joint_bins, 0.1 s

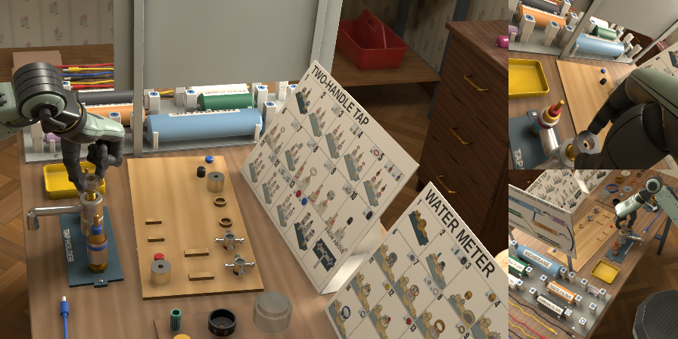R joints -4 -4 125 28 -95 -42, 458 138 160, 1 1 -100, 56 83 1, 15, tips 20 32 148, 20 79 150, 8 54 76, -13 52 68. Torso joints 757. Base. Camera 620 -978 929, 10 83 -55, 99 -6 9

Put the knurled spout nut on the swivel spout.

128 128 127 127 129 127 0 128 128 128 128 128 128 128 128 128 128 128 128 128 128 128 128
